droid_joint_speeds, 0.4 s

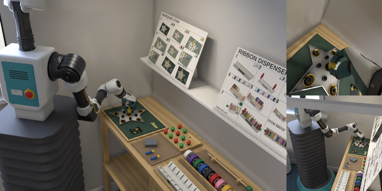R joints 20 -1 69 -31 -67 57, 533 -296 58, -1 0 -100, 65 -76 -1, 21, tips 15 29 124, 24 65 126, 6 65 125, -10 43 56, -22 42 51. Torso joints 447. Base. Camera -1188 -743 1160, 85 18 -49, 21 -98 1

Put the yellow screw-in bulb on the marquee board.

[0.02, -0.02, -0.04, -0.06, -0.03, 0.10, 0.94, 0.002, -0.005, 0.002, 0.000, 0.000, 0.000, 0.000, 0.003, 0.001, 0.000, 0.000, 0.000, 0.000, 0.000, 0.000, 0.000, 0.000, 0.000, 0.000]
